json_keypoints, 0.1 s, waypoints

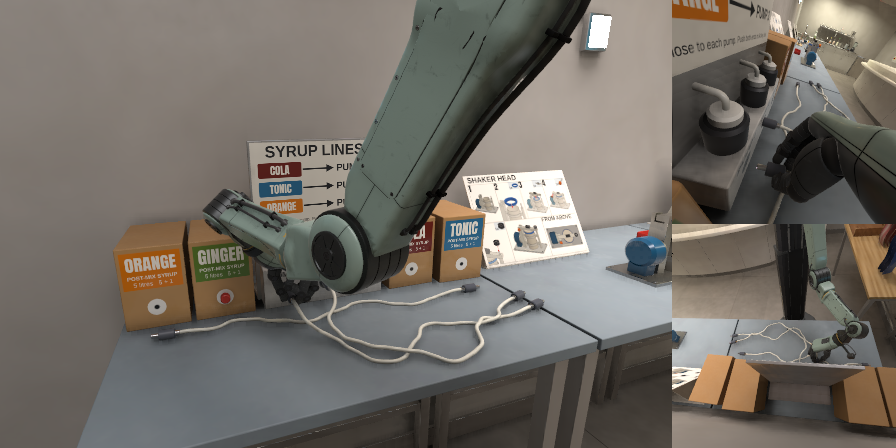R 636 -136 59, 26 -13 -96, -55 -83 -4, 13, tips 19 39 149, 32 70 151, 8 72 150, -14 52 67. Base. Camera -28 319 438, 72 -64 -26, -67 -74 -1
{"arm": {"points": [604.0, -120.2, 174.1, 644.7, -122.5, 60.0, 626.8, -149.7, 58.8], "thumb": [18.9, 39.3, 148.8], "index": [32.1, 70.1, 150.6], "middle": [8.3, 71.8, 149.9], "ring": [-13.6, 52.2, 66.7]}, "base": [0.0, 0.0, 0.000]}

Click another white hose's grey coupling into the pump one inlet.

{"arm": {"points": [614.7, -125.9, 174.9, 652.1, -133.4, 60.7, 641.1, -150.0, 59.9], "thumb": [21.9, 64.3, 139.8], "index": [28.7, 57.8, 145.3], "middle": [7.5, 60.7, 144.9], "ring": [-13.5, 52.3, 66.6]}, "base": [0.2, 0.0, 0.000]}
